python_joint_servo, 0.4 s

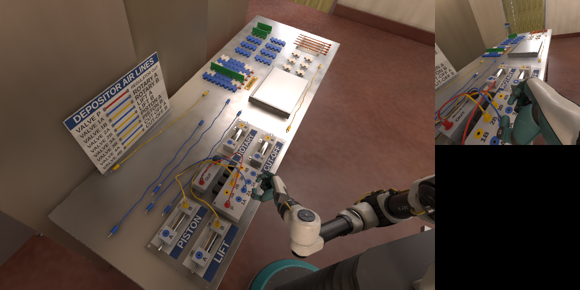R joints -25 13 124 -50 -95 145, 252 -441 953, 57 -51 -65, -63 -78 5, 12, tips 18 28 106, 17 66 108, 6 44 73, -10 40 66, -21 39 59. Torso joints 411. Base. Camera 514 -133 1688, -21 -55 -81, -96 26 7
arm.servo_j([-0.436, 0.224, 2.156, -0.869, -1.665, 2.528])
arm.gripper.move(0.012)
arm.move_thumb(0.018, 0.028, 0.106)
arm.move_index(0.017, 0.066, 0.108)
arm.move_middle(0.006, 0.044, 0.073)
arm.move_ring(-0.010, 0.040, 0.066)
arm.move_little(-0.021, 0.039, 0.059)
torso.move(0.411)
base.move(0.000, 0.000, 0.000)

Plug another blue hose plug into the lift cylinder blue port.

arm.servo_j([-0.305, 0.490, 2.262, -0.567, -1.702, 2.231])
arm.move_middle(0.006, 0.044, 0.074)
arm.move_little(-0.021, 0.039, 0.060)
